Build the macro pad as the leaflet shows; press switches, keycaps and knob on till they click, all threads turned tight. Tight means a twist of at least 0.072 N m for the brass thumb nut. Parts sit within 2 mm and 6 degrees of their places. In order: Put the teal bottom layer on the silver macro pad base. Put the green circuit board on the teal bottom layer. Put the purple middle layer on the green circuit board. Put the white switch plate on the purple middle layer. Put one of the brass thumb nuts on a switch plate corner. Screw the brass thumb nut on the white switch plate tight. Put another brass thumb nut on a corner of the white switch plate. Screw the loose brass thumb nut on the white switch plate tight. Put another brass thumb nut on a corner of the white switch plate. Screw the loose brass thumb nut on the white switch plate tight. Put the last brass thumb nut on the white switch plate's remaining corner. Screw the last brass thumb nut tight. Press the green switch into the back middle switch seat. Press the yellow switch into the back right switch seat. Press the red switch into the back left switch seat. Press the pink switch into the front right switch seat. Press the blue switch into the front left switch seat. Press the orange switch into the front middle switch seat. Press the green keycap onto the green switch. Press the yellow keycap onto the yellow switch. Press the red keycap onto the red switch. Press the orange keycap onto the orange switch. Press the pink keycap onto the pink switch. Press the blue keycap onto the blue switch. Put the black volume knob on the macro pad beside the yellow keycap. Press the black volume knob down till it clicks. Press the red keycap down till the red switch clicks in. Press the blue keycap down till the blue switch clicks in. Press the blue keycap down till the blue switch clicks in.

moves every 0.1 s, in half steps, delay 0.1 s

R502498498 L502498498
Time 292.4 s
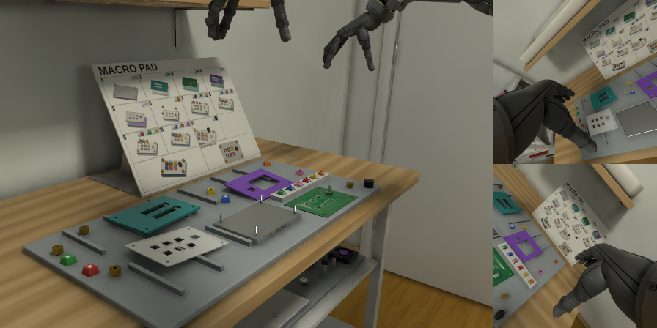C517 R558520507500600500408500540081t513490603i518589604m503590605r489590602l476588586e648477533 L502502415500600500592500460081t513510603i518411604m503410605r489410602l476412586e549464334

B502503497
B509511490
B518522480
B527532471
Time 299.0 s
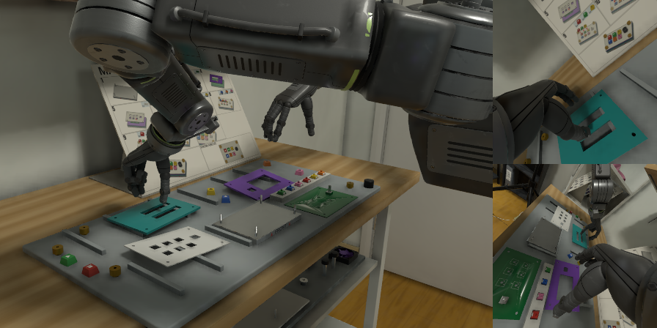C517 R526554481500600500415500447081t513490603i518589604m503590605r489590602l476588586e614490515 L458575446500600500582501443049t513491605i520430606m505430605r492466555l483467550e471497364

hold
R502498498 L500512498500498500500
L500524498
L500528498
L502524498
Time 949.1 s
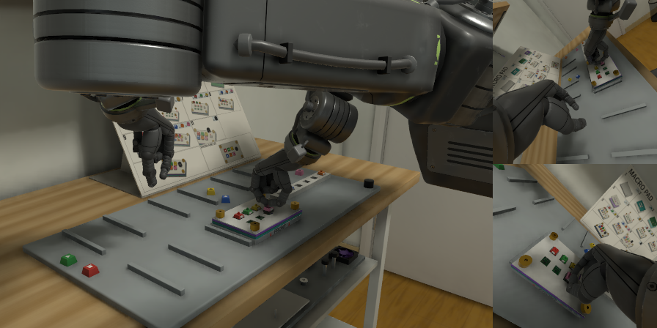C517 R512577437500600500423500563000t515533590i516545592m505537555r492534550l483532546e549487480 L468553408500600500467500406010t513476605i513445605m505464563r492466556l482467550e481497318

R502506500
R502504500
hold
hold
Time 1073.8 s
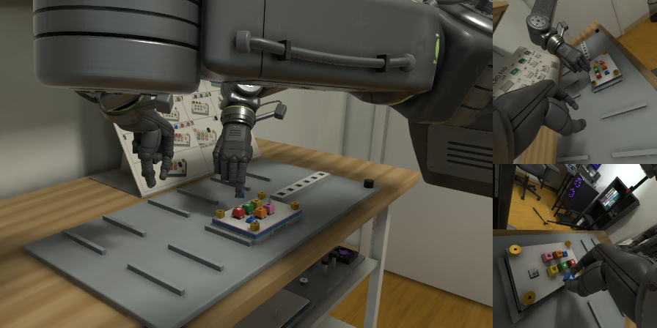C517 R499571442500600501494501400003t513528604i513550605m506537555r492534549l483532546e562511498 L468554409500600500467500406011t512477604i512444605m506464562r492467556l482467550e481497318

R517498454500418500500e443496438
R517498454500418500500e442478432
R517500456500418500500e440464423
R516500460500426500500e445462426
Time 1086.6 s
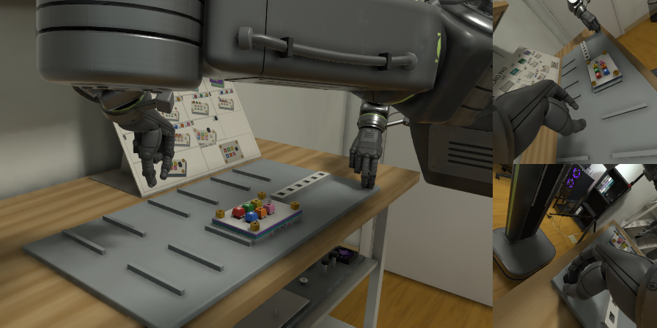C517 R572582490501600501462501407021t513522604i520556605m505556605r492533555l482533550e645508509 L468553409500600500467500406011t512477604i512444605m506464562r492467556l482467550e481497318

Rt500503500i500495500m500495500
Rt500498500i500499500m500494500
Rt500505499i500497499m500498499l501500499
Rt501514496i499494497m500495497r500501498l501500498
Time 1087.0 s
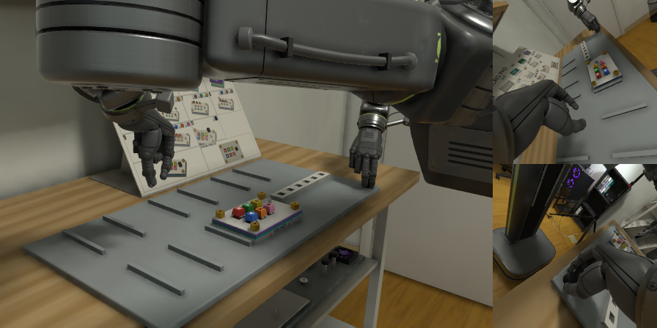C517 R572582490501600501462501407017t513522605i520552606m505551606r492533555l482533550e645508509 L468553409500600500467500406011t512477604i512444605m506464562r492467556l482467550e481497318

Rt502520494i499491497m500494496r500500497
Rt501515496i499493498m500495497l500500498
Ri498492498m499494498r500500498l500500498
Ri498491497m499493497r500500498
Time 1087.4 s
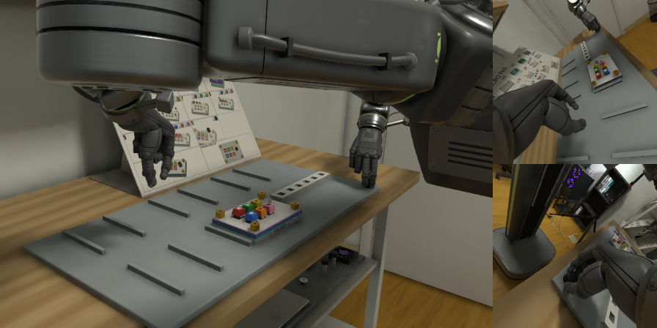C517 R572582490501600501462501407014t513525604i521552605m506551605r492533553l482533548e645508509 L468553409500600500467500406011t512477604i512444605m506464562r492467556l482467550e481497318

Rt502514496r500500498l501500498
hold
Rt502516495r500500498l500500498
Ri498491497r500500498l500500498
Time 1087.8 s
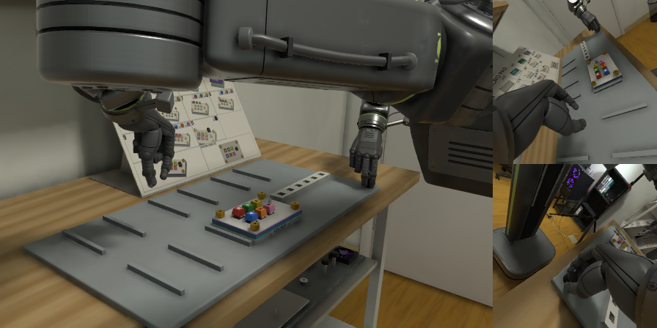C517 R572582490501600501462501407014t513524604i520551605m505551605r492533551l483533546e645508509 L468553409500600500467500406011t512477604i512444605m506464562r492467556l482467550e481497318

R502492498t502517495
R500484498i498490497m500493497r500501498l500501498
R500466498
R495452495500504500500t502517494i499489496
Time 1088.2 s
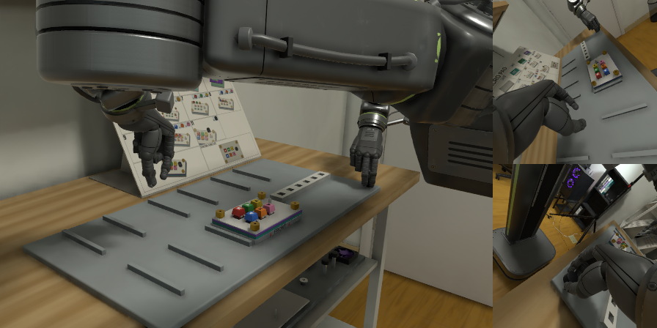C517 R572581490501600501462501407014t513525604i520552606m505551605r492533549l482533544e646508509 L468553409500600500467500406011t512477604i512444605m506464562r492467556l482467550e481497318

R475446481500520500500t502518494m500492497r499501499l500501499
R452450462500540500500
R426466443500560500500t502519493r499501500
R408482429500574502500t503520493i497489496m500491496r500501500
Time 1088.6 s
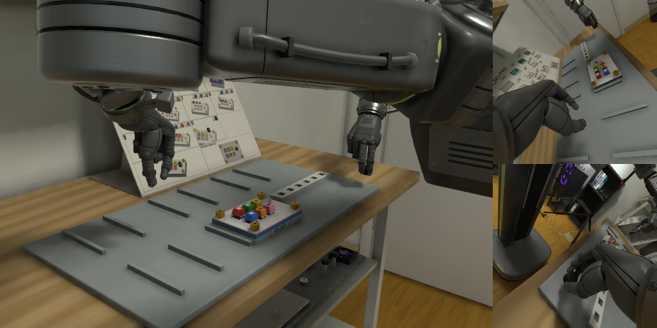C517 R568573487501600502453502412013t512525604i521551605m505551605r492535547l482535543e647507508 L468553409500600500467500406011t512477604i512444605m506464562r492467556l482467550e481497318

R397492421500582502500
R394494416499584504500t503519493r500501499
R393494414499584504500
R391494411499584506500
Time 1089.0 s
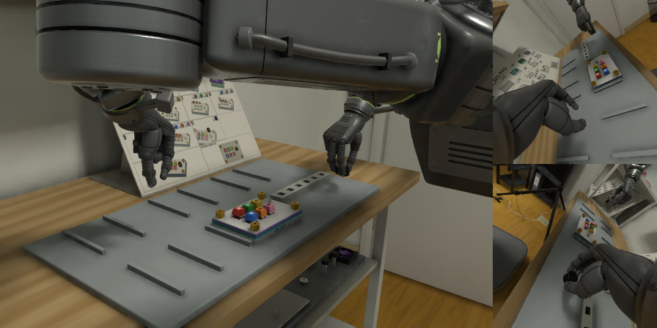C517 R552571475503600502419504442013t513525604i520551605m505551605r492536547l482535543e635505513 L468553409500600500467500406011t512477604i512444605m506464562r492467556l482467550e481497319

R389494411498586508500
R389494413498586508500e308540493
R390494415498586508500e298538471
R398494419498580508500e300516449
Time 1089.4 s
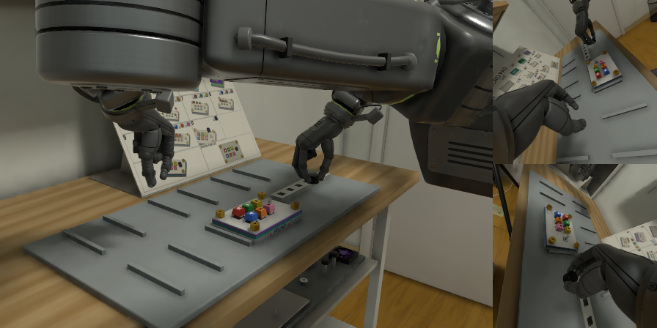C517 R533570461504600501401504487013t513525604i520552606m505551605r491536547l482535542e607508516 L468553409500600500467500406011t512477604i512444605m506464562r492467556l482467550e481497318

R412496428501570506500e319488436
R430498441501556504500e351468430
R453506460502540502500e397468445
R472510476502524502500e436480461
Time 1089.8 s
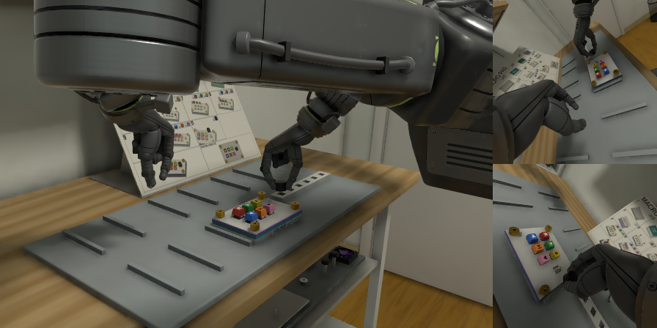C517 R517570449501600500405501530013t514525604i520552606m505551605r491536547l482535542e575508507 L468554409500600500467500406011t512477604i512444605m506464562r492467556l482467550e481497318

R488510489502512502500
Rt501516495i498490497m499493497
Rt500513496i498491497m499494497
hold
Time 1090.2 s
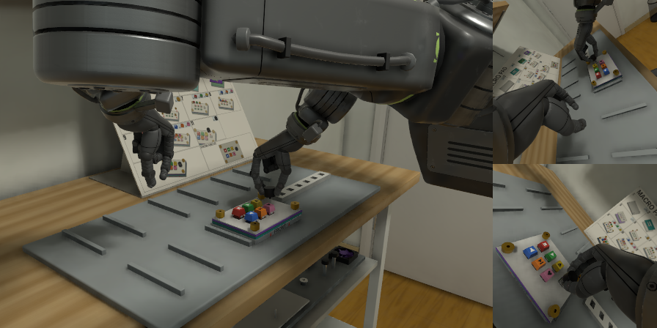C517 R513571446500600500408500540013t514525604i520552606m505551605r491536547l482535542e567506502 L468553409500600500467500406011t512477604i512444605m506464562r492467556l482467550e481497318

hold
hold
hold
hold
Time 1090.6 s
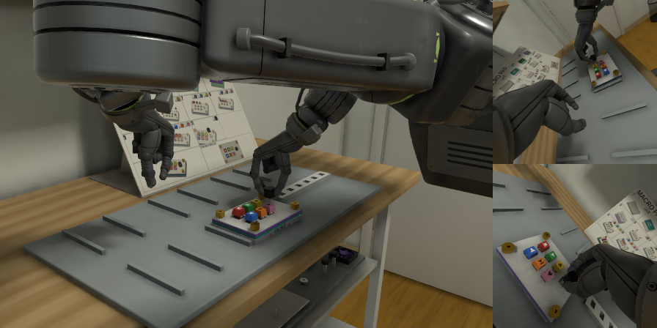C517 R513571446500600500408500540013t513525604i520552606m504550605r491536547l482535542e567506502 L468553409500600500467500406011t512477604i512444605m506464562r492467556l482467550e481497318

hold
R504498503
hold
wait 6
R504500501499500506500e502498500
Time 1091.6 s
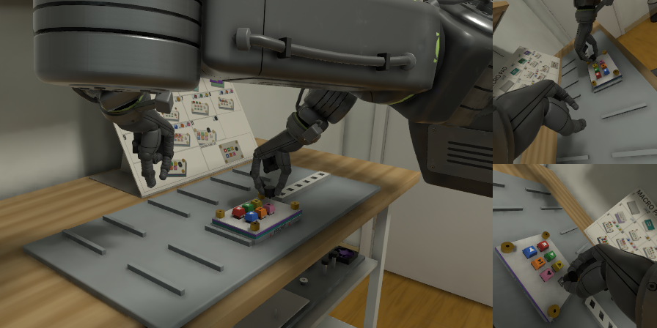C517 R513571446500600500408500540013t513525604i520552606m504550605r491536547l482535542e567506502 L468553409500600500467500406011t512477604i512444605m506464562r492467556l482467550e481497318

R504500499498500510500e502494502
Re498492502 Le500502500
hold
R502500500
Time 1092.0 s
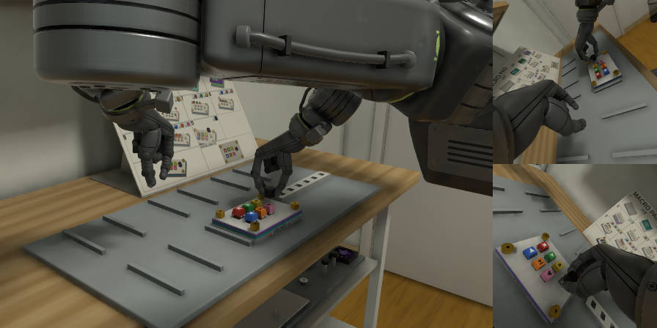C517 R513571446496600499408497540013t513525604i520552606m504550605r491536547l482535542e568505502 L468553409500600500467500406011t512477604i512444605m506464562r492467556l482467550e481496318

Rt500513496m501495498
hold
hold
hold
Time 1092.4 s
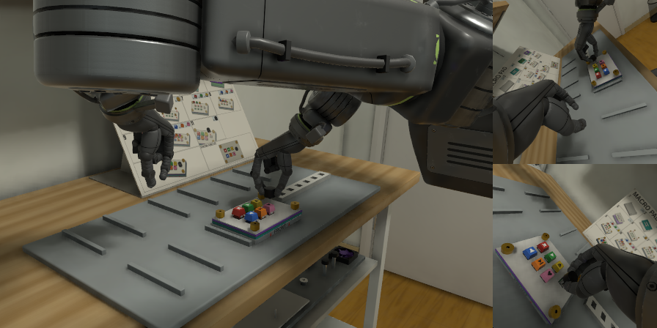C517 R513572446496600499408497540013t512525604i520552606m505551605r491536547l482535542e568505502 L468553409500600500467500406011t512477604i512444605m506464562r492467556l482467550e481497318

hold
hold
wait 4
R502502500e496492497
R502502502e496486497
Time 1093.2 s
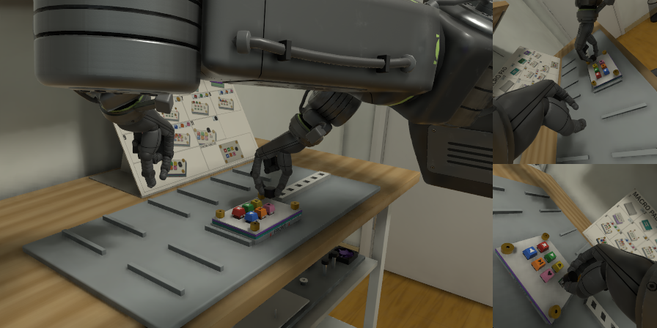C517 R513572446496600499408497540014t512525604i520552606m505551605r491536547l482535542e568505502 L468553409500600500467500406011t512477604i512444605m506464562r492467556l482467550e481497318

R502502502e493482493
R502502500e491478492
R504506501e491480492
R502508500e490482490
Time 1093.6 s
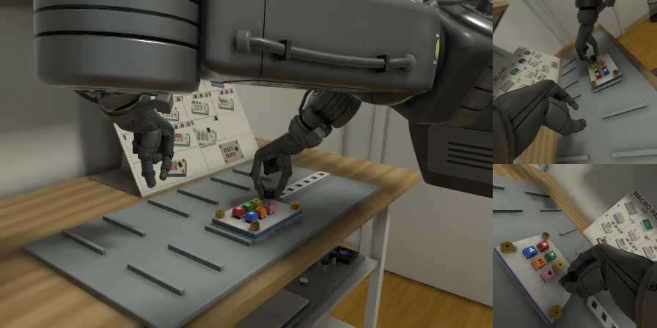C517 R513572446496600500408497540014t512525604i520552606m505551605r491536547l482535542e567502501 L468553409500600500467500406011t512477604i512444605m506464562r492467556l482467550e481497318

R504510501e492490490
R502510500t501514496i499490497e490486490
R502514500t502516495i498489496m500493497e490492490
R502498500t503519493i498488495m500492496e502502502
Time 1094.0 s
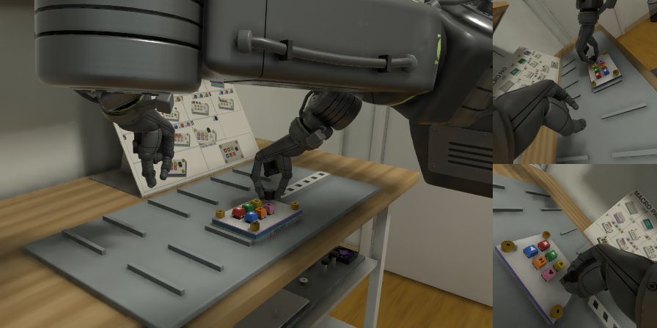C517 R513573446496600499408497540013t512525604i520551605m505551605r491536547l482535542e565499500 L468553409500600500467500406011t512477604i512444605m506464562r492467556l482467550e481497318

Re507506507
Rt503520493i498489496
hold
hold
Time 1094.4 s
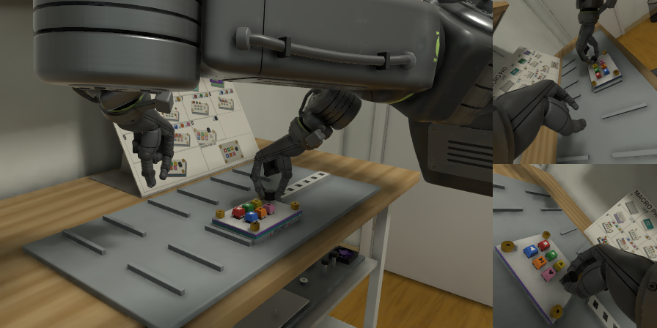C517 R513573446496600499408497540013t512525604i521551605m506551605r491536547l482535542e565499500 L468553409500600500467500406011t512477604i512444605m506464562r492467556l482467550e481497318

hold
R502500502
R502506502
R502510500t503515496i498491497m499494498e495500495
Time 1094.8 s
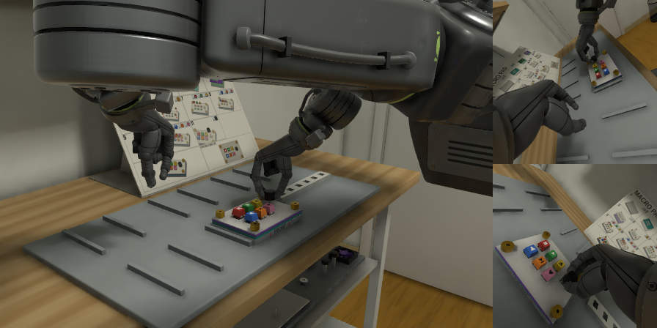C517 R513573446496600499408497540013t512525604i521551605m506551605r491536547l482535542e565499500 L468553409500600500467500406011t512477604i512444605m506464562r492467556l482467550e481497318

R502512500t503516495e493500493
R502508500t503518494i497490496m499493497e495498495
Rt502516495i497491497m500495498e496496497
Rt502518493i497490496m500494497
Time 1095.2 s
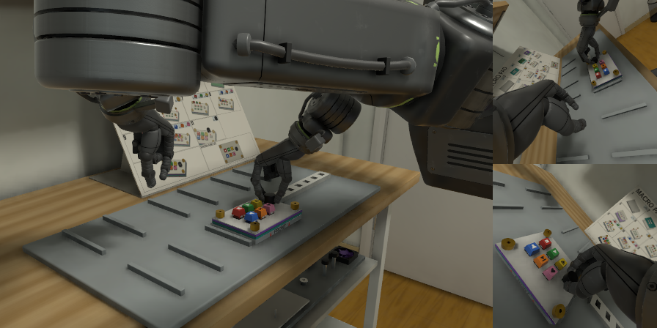C517 R513575446496600499408497540013t513525604i520551605m504550605r491536547l482535542e565499500 L468553409500600500467500406011t512477604i512444605m506464562r492467556l482467550e481497318

Rt501516495i498491497m501496498
Rt501514496
Rt501513496i499492497
Rt500507498i499496498m500498499
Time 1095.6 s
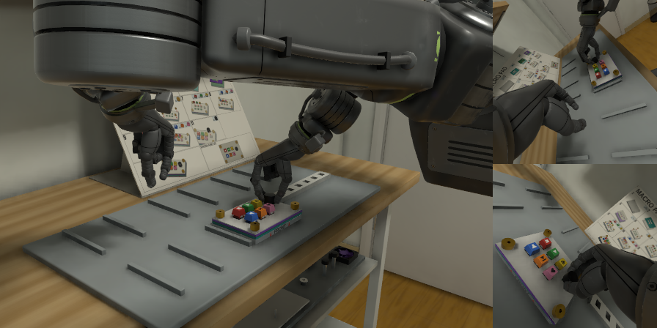C517 R513575446496600499408497540014t513524604i520551605m505550605r491536547l482535542e564499499 L468553409500600500467500406011t512477604i512444605m506464562r492467556l482467550e481497318

Rt500501500i499500500m499500500
Rt500499500i499501500m499501500
Rt500499500i500502500m500502500
Rt500498500i500502500m500502500
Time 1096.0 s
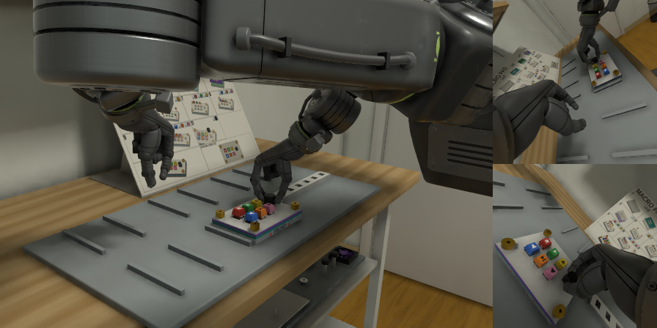C517 R513575446496600499408497540017t513523604i519553606m504551605r491536547l482535542e564499499 L468553409500600500467500406011t512477604i512444605m506464562r492467556l482467550e481497318

Rt500497500i500503500m500504500
Rt500495500i500505500m500507500r500500501l500499501
Rt500497500r500498505l500498504
Rt499500500r500499504l500499503
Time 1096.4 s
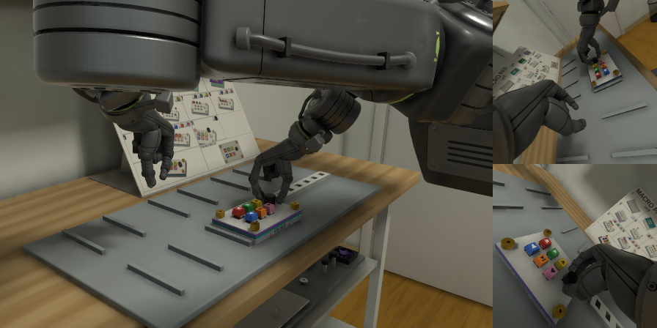C517 R513575446496600499408497540025t513519604i520557605m505556605r492536547l482534543e564499499 L468553409500600500467500406011t512477604i512444605m506464562r492467556l482467550e481497318

Rr500499506l501499505
R502496500
R502488500500500498500m501500500r500499504l501500503e497482493
R502480500501500496500r500500502e496464491
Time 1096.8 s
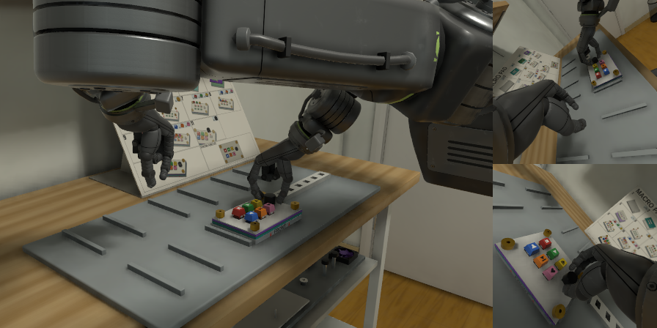C517 R513575446496600499408497540027t512520604i520559605m505559605r492534554l482533548e564499499 L468553409500600500467500406011t512477604i512444605m506464562r492467556l482467550e481497318

R502474500501500494500l500500502e496454489
R502476498501500494500r500500501e496460489
hold
hold
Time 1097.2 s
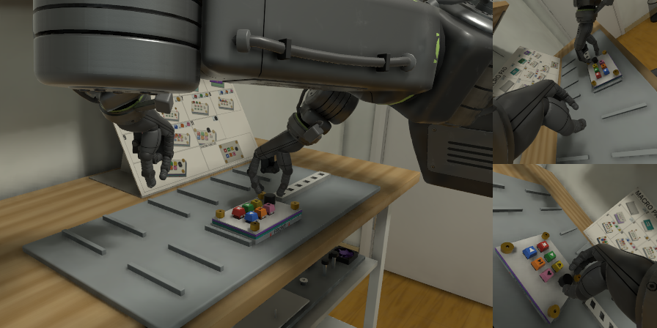C517 R513571446499600500408499540026t512520604i520559605m506559605r492534555l482533550e564492498 L468553409500600500467500406011t512477604i512444605m506464562r492467556l482467550e481497318

hold
hold
Rt500503500i500497500m500497500
Rt500505500i500495500m500495500
Rt500505500i500495500
